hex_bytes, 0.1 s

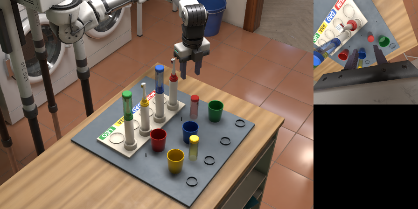R 109 931 1224, -1 100 0, 90 1 44, 44. Base. Camera 1151, 0 66 75, 100 1 0

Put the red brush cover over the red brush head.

7F184290A7F27FE82B98C800800800
